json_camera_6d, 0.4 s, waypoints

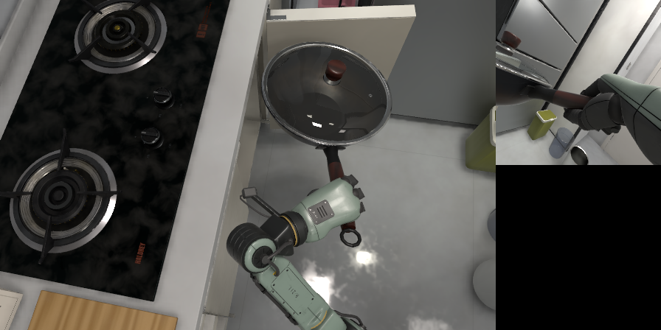R 207 60 874, 52 -3 85, 74 -49 -46, 0, tips 48 65 138, 28 52 138, 7 38 92, -12 40 74. Base. Camera 1615, -6 -36 -93
{"arm": {"position": [0.207, 0.060, 0.874], "rotation": [-0.434, -0.869, 0.237, 0.736, -0.494, -0.463], "gripper": 0.000, "thumb": [0.048, 0.065, 0.138], "index": [0.028, 0.052, 0.138], "middle": [0.007, 0.038, 0.092], "ring": [-0.012, 0.040, 0.074]}, "base": [0.000, 0.000, 0.000]}

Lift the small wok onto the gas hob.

{"arm": {"position": [0.152, 0.058, 0.799], "rotation": [-0.485, -0.872, 0.058, 0.727, -0.440, -0.527], "gripper": 0.000, "thumb": [0.057, 0.094, 0.113], "index": [0.027, 0.049, 0.137], "middle": [0.007, 0.037, 0.093], "ring": [-0.011, 0.042, 0.072]}, "base": [0.000, 0.000, 0.000]}
